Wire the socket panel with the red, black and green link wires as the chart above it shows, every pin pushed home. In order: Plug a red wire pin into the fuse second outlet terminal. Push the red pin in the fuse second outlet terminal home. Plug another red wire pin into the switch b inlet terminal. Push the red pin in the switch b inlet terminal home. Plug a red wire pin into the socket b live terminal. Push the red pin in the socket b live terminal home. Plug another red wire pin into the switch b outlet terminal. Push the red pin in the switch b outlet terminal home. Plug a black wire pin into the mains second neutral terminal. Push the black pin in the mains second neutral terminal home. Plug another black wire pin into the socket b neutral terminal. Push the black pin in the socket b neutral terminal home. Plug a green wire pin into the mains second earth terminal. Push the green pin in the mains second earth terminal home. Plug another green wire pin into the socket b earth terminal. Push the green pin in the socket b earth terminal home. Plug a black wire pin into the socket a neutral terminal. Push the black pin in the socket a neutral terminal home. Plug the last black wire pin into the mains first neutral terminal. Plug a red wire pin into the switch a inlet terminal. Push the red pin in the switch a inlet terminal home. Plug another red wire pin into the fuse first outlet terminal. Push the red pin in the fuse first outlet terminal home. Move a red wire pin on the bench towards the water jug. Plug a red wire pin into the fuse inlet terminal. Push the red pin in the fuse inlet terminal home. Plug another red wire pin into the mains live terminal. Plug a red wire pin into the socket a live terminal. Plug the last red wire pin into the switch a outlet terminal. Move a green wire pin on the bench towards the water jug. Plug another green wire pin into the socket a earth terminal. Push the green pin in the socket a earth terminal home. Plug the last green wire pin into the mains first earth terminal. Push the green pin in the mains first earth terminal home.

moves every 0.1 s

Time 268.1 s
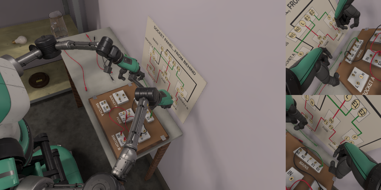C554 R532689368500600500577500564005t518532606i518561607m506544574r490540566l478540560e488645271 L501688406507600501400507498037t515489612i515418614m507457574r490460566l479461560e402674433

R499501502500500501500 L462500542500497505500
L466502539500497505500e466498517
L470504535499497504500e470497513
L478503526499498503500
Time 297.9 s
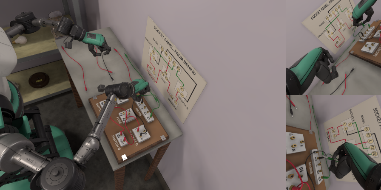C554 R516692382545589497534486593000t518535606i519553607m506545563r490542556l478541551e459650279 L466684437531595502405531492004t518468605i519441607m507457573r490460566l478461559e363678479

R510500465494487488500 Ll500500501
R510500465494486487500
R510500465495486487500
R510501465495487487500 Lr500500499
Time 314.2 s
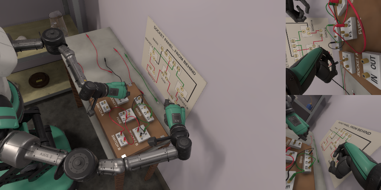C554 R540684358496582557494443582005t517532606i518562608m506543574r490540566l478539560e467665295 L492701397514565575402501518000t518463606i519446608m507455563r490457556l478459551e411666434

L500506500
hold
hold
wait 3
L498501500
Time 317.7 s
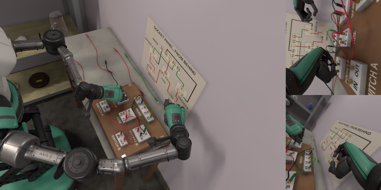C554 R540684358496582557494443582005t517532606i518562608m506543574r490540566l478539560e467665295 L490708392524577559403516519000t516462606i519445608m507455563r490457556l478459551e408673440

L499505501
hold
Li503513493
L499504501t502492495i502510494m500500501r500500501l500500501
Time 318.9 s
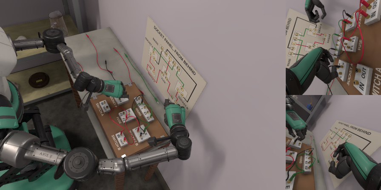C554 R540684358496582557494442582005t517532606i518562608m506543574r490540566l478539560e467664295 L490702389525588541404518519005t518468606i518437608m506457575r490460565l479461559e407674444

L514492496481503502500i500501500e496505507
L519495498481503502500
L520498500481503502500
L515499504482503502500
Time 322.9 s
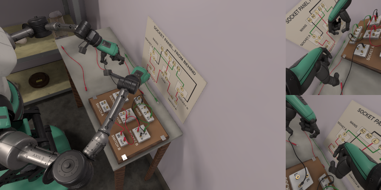C554 R507687403505596527545474586005t517532606i518562608m506543574r490540566l478539560e464655288 L478688430515599500401515508037t515489613i515418613m506457574r490460566l478461560e381677471

R468503548490516504500 L477501550500497504500
R468503548490517504500 L476502550500496504500
R467503548491517504500 L476501550500496503500
R467503547491516505500e499480561 L476501550499497503500
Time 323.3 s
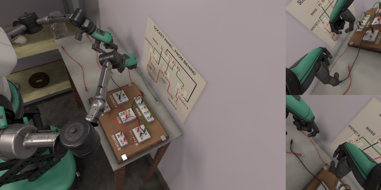C554 R493689422504599512564488576005t517532606i518562608m506543574r490540566l478539560e466645309 L467689451510599501401510503037t515489613i515418613m506457574r490460566l478461560e367677478

R469503544491514505500e493482561 L477501550499497503500
R473502539492513504500e489485556 L477500550500497503500
R480503528494510502500 L477502550500497504500
R487500518497506501500 L477500550500497503500
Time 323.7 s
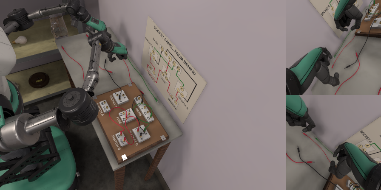C554 R482690436501600500576499564005t517532606i518562608m506543574r490540566l478539560e462639332 L456689472506600500400506499037t515489613i515418613m506457574r490460566l478461560e354676482

R494501508 L476502549500497504500
L477501548500497503500
R500500500500500500500 L479500545500497503500
L482500539500497503500
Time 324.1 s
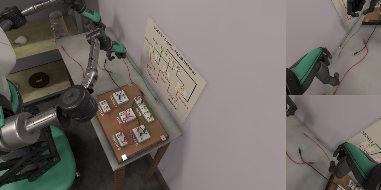C554 R481690437500600500577500563005t517532606i518562608m506543574r490540566l478539560e461639335 L446690491502600500400502494037t515489613i515418613m506457574r490460566l478461560e345675483

L486500529
L491501519500499501500
L496501509
hold
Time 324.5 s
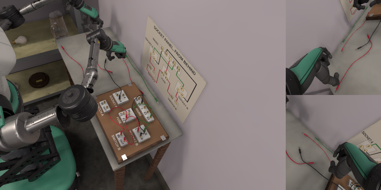C554 R481690437500600500577500563005t517532606i518562608m506543574r490540566l478539560e461639335 L443690498500600499400500493037t515489613i515418613m506457574r490460566l478461560e343674483

L500499500
hold
hold
hold
R498503502500502500500 L495499508
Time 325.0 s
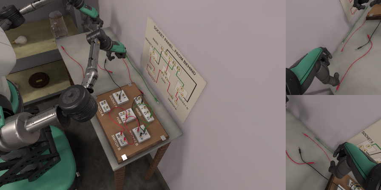C554 R481690437500600500577500563005t517532606i518562608m506543574r490540566l478539560e461639335 L443690498500600500400500493037t515489613i515418613m506457574r490460566l478461560e343674483

R495507506500505500500 L491499517
R490513511501509501500 L488499523501499500500
R487519516501512501500 L488499522e494495502
R485524520501515500500e490505530 L493499513e495496501
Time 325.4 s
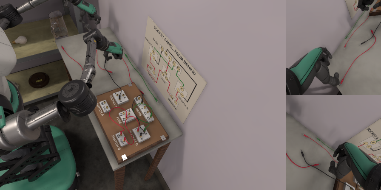C554 R477696442499600501585500552005t517532606i518562608m506543574r490540566l478539560e459641341 L438690507500600500400500492037t515489613i515418613m506457574r490460566l478461560e340673483

R482527523502517500500
R481526523502519500500 L500499500
R480529523502519500500 L499500500500500501500
R481528524502518500500e483529537
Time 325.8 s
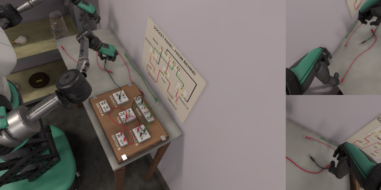C554 R469708452500600504596499527005t517532606i518562608m506543574r490540566l478539560e452645356 L438690507500600500400500492037t515489613i515418613m506457574r490460566l478461560e340673483

R482528523502518500500e482537535
R484527520501516500500e480538531
R486523517501514500500e478533527 L500499499
R490520512501510500500e482528520
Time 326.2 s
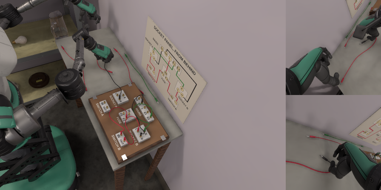C554 R462719460500600505600499505005t517532606i518562608m506543574r490540566l478539560e444660369 L438690507499600500400500492037t515489613i515418613m506457574r490460566l478461560e340673483

R494515508501506500500e488521511
R498510503e495514504
R499505500e499509500
hold
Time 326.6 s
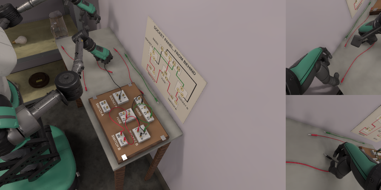C554 R461722461500600506600499502005t517532606i518562608m506543574r490540566l478539560e440667372 L438690507500600500400500492037t515489613i515418613m506457574r490460566l478461560e340672483

hold
R500500500
hold
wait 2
R501502501501502500500
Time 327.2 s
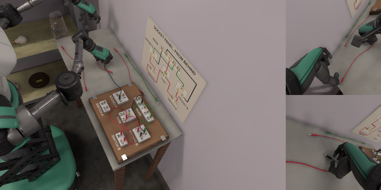C554 R461722461501600506600499502005t517532606i518562608m506543574r490540566l478539560e440667372 L438690507500600500400500492037t515489613i515418613m506457574r490460566l478461560e340672483

R503504503501504500500
R504507504500505500500e489510508
R504508504500505499500e489512508
R503508502e493509505
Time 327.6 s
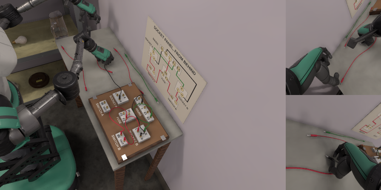C554 R463726463501600506600499495005t517532606i518562608m506543574r490540566l478539560e437671375 L438690507499600500400499492037t515489613i515418613m506457574r490460566l478461560e340673483

R503506501
R502504500
R501504499
hold
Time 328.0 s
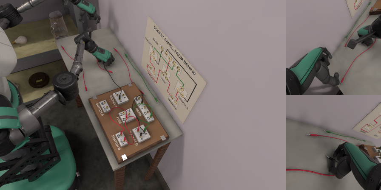C554 R464727463502600507600498495005t518532606i518562607m506543574r490540566l478539560e436672375 L437690507500600500400500492037t515489613i515418613m506457574r490460566l478461560e340673483

hold
Rt500504500i500495500
hold
hold
Rt500502501i501496501
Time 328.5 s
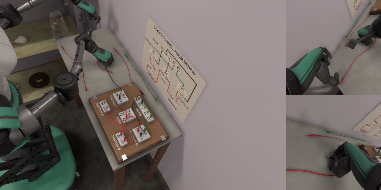C554 R464727463502600507600498495000t518536606i518557607m507543574r490540566l478539560e436672375 L438690507500600500400500492037t515489613i515418613m506457574r490460566l478461560e340673483

Ri501496501
R499501500t500498500i500498500
Rt500499499i500499499m500500499r500500499l501500499
Rt500502497i500497497m500500497r500500497l501500497
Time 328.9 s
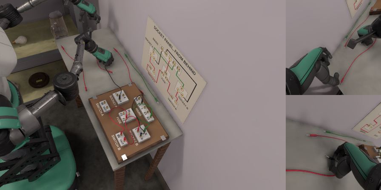C554 R464727463502600507600498495000t517535606i519555607m507543574r490540566l479539559e436672375 L438690507499600500400500492037t515489613i515418613m506457574r490460566l478461560e340673483

Rt501505497i501496497
Rm500500497r500500497l501500497
Rt501505499i501496499m500500497r500500497l501500497
Rm500500497r500500497
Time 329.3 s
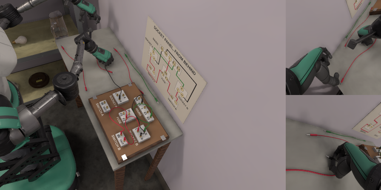C554 R464727463502600507600498495000t518537605i519554607m507544570r490540562l479539555e436672375 L438690507500600500400500492037t515489613i515418613m506457574r490460566l478461560e340673483

Rm500500497r500500497l500500498
Rt500505498i500495498m500500497r500500497l500500498
Rm500500497l500500498
Rm500500497r500501498l500501498
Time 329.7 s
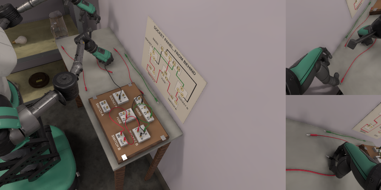C554 R464727463502600507600498495000t518537605i519554607m507544566r491540558l479539553e436672375 L438690507500600500400500492037t515489613i515418613m506457574r490460566l478461560e340673483

hold
Rm500501498r499501499l500501499
hold
R500499500m500501498r499501499l500501499 Lt501494494i501506495
R500496500 Lt502489494i502511495
R502491497499500500500 Lt502489495i502511496
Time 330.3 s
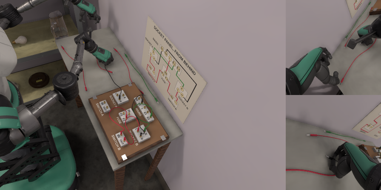C554 R464727463502600507600499495000t518537606i519554607m507545563r490541557l478541551e436672375 L438690507499600500400500492028t516484608i516424609m506457574r490460566l478461560e340673483

R504485493498499500500t501506497i501494497r500502499 Lt501490498i501509499
R509480486495498500500 L500500496500500499500t501491499i501510499
R516476478491497499500 L501502491i501505500
R521474470488495498500 L502504482500500498500t501495500i501505500
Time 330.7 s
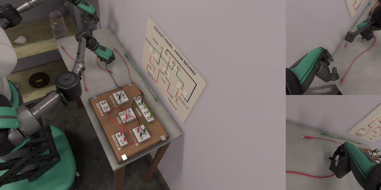C554 R468719457503600499600497498000t518537606i519554608m507545562r490543556l478541551e440668372 L438690506500600500400500492011t517472606i518435608m506457574r490460566l478461560e339673483

R524472465487494498500e523481479 L503507471500500496500t500499500i500501500
R526472462486493498500e522480478 L504509461500500495500t499503499i500505498m500499499r500500499l500500499
R526472461485493498500e519480479 L505511453500500494500t500502500i500502500m500499500r500501500l501500500
R526473461484494498500 L505512449500500494500t500498500i500500501r500500501
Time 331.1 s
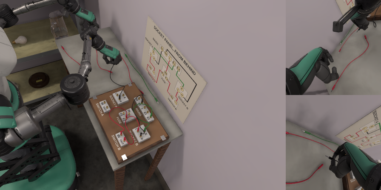C554 R479708442507598480599494508000t518537606i519554608m507545562r490543556l478541551e450660363 L440694491507600501401507492010t517472606i518438607m506456573r490460565l479461559e333673483

R526474461484494498500 L506514448499501494500t501495499i501503499m500500499r500500499l500500499
R527474461485494498500 L506513449499501494500t500499500i500501500m500500501r500499500l500500501
R527475461485493497500 L506513448500500494500t500499500i500502499l500501500
R527479460485493497500 L505513448500500494500t500496499i500504499m500500499r500500499l500500499
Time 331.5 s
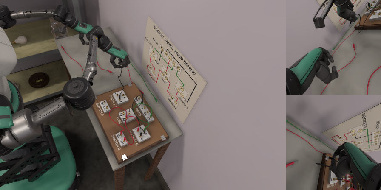C554 R491697425514591461598493519000t518537606i519554608m507545562r490543556l478541551e456654353 L444699469516599502402516492006t518469606i518439607m506456574r490459566l479461560e332676482

R528485459485494498500e511486474 L505513448500500494500t500499500i500499500m500500501r500500501l501500500e508507500
R529491458485494498500 L506512449500500494500m500500501r500500501l500500501
R530496456485494498500 L506512449500501493500t500501501m500500501r500500501l500500501
R530500456485494497500 L506512452500501494500
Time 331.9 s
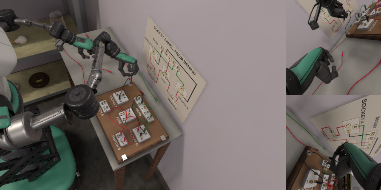C554 R503692407522580444595495529000t518537606i519554608m507545562r490543556l478541551e462650342 L448705448525597502403525493005t518468606i518439607m506457574r490460566l479461560e337680482

R529503457484493497500e508495470 L505511456500500495500
R526509462485494498500 L504508466500500496500
R521516469488495498500 L502505476500500497500
R514521479491496498500 L501503487500500498500
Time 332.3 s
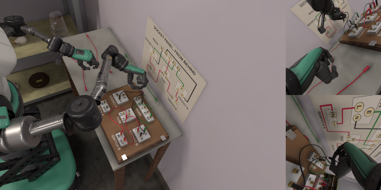C554 R515695391530566431592498538000t518537606i519554608m507545562r490543556l478541551e465650331 L450708433530595502405531493005t518467606i518438607m506457574r490460566l479461560e344687480

R508522488494497499500 L500502495
R503518495497498500500
R501511499
R500506500
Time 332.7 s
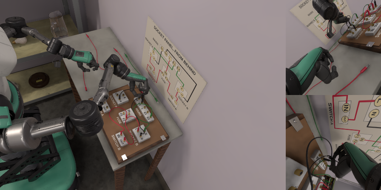C554 R518702387533562428591500542000t518537605i519554608m507545562r490543556l478541551e466653330 L450709432531595502405531493005t518467606i518438607m506457574r490460566l479461560e345688480

hold
hold
hold
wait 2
R499500499
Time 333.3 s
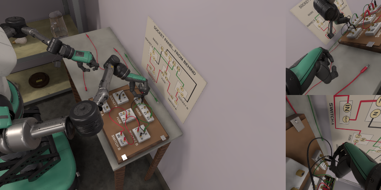C554 R518703387533562429591500541000t518537605i519554608m507545562r490543556l478541551e466653330 L450709432531595503405531493005t518467606i518438607m506457574r490460566l479461560e345688480

R499502498
R498504498
R498505498
R498505499
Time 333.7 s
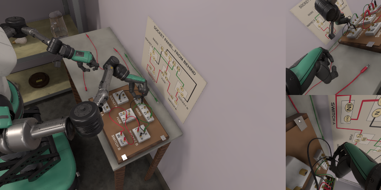C554 R517705387533562429591499541000t518537605i519554608m507545562r490543556l478541551e467654329 L450709432531595503405531493005t518467606i518438607m506457574r490460566l479461560e345688480

R499505500
R499504502
R499503502501500499500
R498501503505500499500
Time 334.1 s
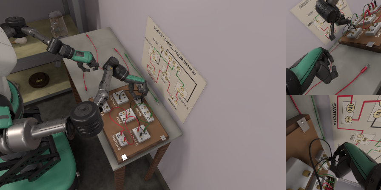C554 R517706387533562429591499541000t517537605i519554608m507545562r490543556l478541551e467654330 L450709432531595503405531493005t518467606i518438607m506457574r490460566l479461560e345688480

R497500504509499498500e501497493
R496499505512499498500
R496499506513499498500
R497499505511499498500
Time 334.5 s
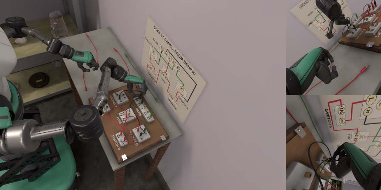C554 R515706390536572441590489541000t517537606i519554608m507545562r490543556l478541551e467654326 L450709432531595503405531493005t518467606i518438607m506457574r490460566l479461560e345688480

R498500504508499498500
hold
hold
hold
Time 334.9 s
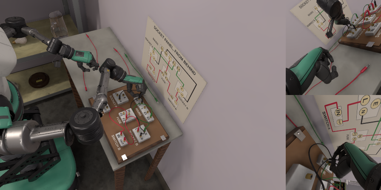C554 R515706391537575445590486541000t517537606i519554608m507545562r490543556l478541551e468654324 L450709432531595503405531493005t518467606i518438607m506457574r490460566l479461560e345688480

Rt502509496i502491495m500500501
R499502501t502511494i502489493
R499504501
R499506500t502512494i501488493
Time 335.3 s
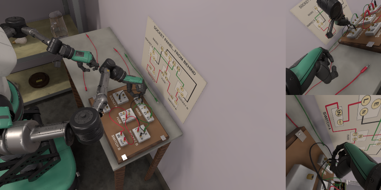C554 R515707391537575445590486541000t516537606i521554608m507545563r490543556l478541551e468654324 L450709432531595503405531493005t518467606i518438607m506457574r490460566l479461560e345688480

R499507500m500500499
R499508499
R499509499
R500510499
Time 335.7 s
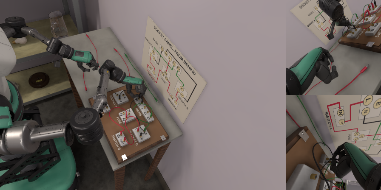C554 R515708391537575445590485541000t516538605i519555608m507545562r490543556l478541551e468655324 L450709432531595503405531493005t518467606i518438607m506457574r490460566l479461560e345688480

hold
hold
hold
R500507499
R500509499
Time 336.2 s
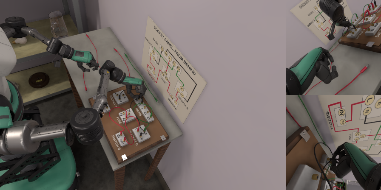C554 R515709391537575445590485541000t515538605i519555608m507545562r490543556l478541551e468656324 L450709432531595503405531493005t518467606i518438607m506457574r490460566l479461560e345688480

R500509498
L501500500
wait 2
Rt504510495
R500506499t503503501i501496498m500500503r500499502l500500501
R500505499t500488506i498513503m500499506r500497504l501499503
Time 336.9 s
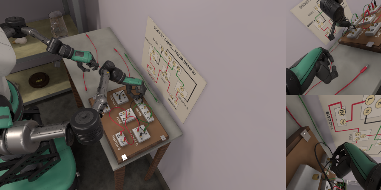C554 R515709391537575445590485541000t515538605i519555609m507545563r490543556l478541551e468656324 L450709432531595503405531493005t518467606i518438607m506457574r490460566l479461560e345688480

R500503499t499477507i496523505m500497509r500498508l501498507
R501498499t497475505i496524505m499499509r500499505l500499504
R500495499t498484502i496523501m499501507r500500504
R500494500t500493500i498516499m499502506r500500503l500500502
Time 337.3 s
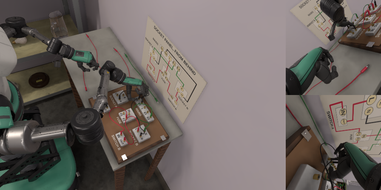C554 R514710391537575445590486541033t514514612i515580613m506543573r490541563l478540556e468656324 L450709432531595503405531493005t518467606i518438607m506457574r490460566l479461560e345688480

R500494501i499511499
R500493501m500501503 L502501500499498500500
R499492502t501499500i501496501l500500501 L503502501498495501500
R498492502i501493501m501501500e499493502 L506503503498491502500
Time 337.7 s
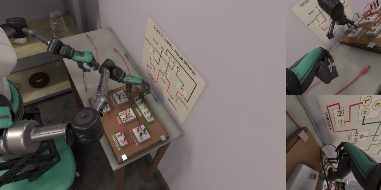C554 R514707391537575445590486541040t515512612i514590613m506544577r490541566l478539559e468655324 L451709432531595502405531490005t518467606i518438607m506457574r490460566l479461560e346688480

R498492502i501493500m501500498 L508503505497487503500
R498492502i500496500 L510504506497484503500
R499490503i500498500m500499498 L512505506496482503500e524506492
R498490503 L512505506496482504500
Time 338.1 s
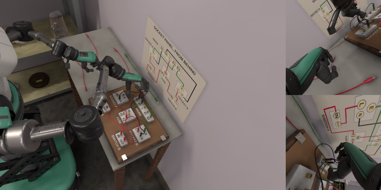C554 R514704392537575445590486541037t515511612i515583613m507544575r490541566l478539559e467653325 L454711435527596503408527471005t518467606i518438607m506457574r490460566l479461560e354692478

R498488502501500500500 L512505506496482504500
R498484498502497501500 L512506506496481504500
R500479493504494503500 L512505507497481504500
R502474486506490504500 L512504506497481504500
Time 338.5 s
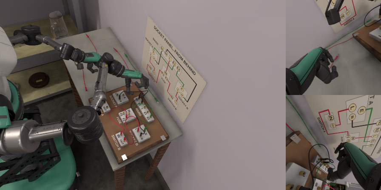C554 R513697392538577449588486545037t515511612i515582613m506544574r490541566l478539559e467650321 L459714438519598503420518443005t518467606i518438607m506457574r490460566l479461560e365694474

R504472478508487505500 L512504506496482503500
R506476470509485506500 L512505506496482503500
R507483463510485507500 L512505506496481504500
R508491458510484508500e483508435 L512505506496481504500e523499486
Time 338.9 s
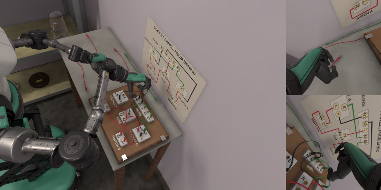C554 R516688381539586467579487560037t515511612i515582613m506544574r490541566l478539559e466650298 L464716441514599501437510423005t518467606i518438607m506457574r490460566l479461560e375696468

R509495455510484507500 L512505506496482504500
R509497455510484507500 L511505506497484503500
R509497454510484507500 L509507505497485503500
R509497454510484507500 L507507504498489502500
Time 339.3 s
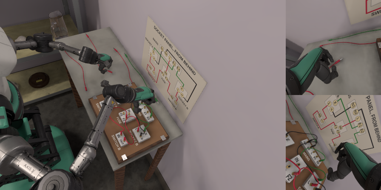C554 R520686364535593488564485575037t515511612i515582613m506544574r490541566l478539559e456656273 L468718443509600498458502409005t518467606i518438607m506457574r490460566l479461560e383696463

R509497454510484507500 L504507503499493501500
R509497454509484507500 L502506502
R509497454509484507500 L500505501
R510497455510484507500
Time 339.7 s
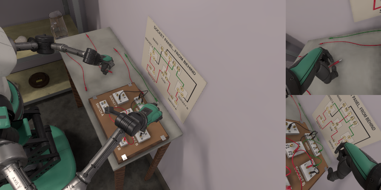C554 R524685345526596508548480586037t515511612i515582613m506544574r490541566l478539559e446661260 L470721444508600497463501407005t518467606i518438607m506457574r490460566l479461560e384697461

R509497456510484507500
R508498459509485507500 L500500499
R507498464508486506500
R505498474506489504500 L500500500
